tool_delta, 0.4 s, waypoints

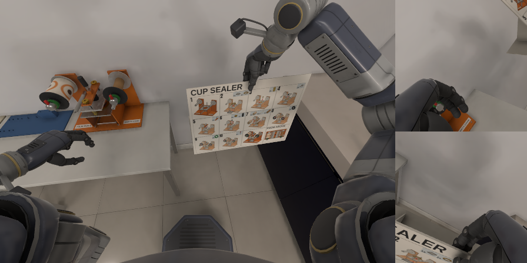R 169 313 408, -1 98 -21, 0 21 98, 0, tips 12 40 123, 24 51 125, 8 52 126, -10 43 56, -22 42 51. L -352 406 215, 11 94 32, -33 34 -88, 34, tips 14 -22 125, 23 -71 125, 6 -71 126, -10 -40 66, -22 -39 60. Base. Head 0 54. Camera 789, 0 81 58, 100 0 0

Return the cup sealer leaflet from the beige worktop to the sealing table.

R506497498500499500500t505524489i497491496m497484491r500500500l500500500 L496504499500500500500t500500500m500500500r500500500l500500500 B495556506
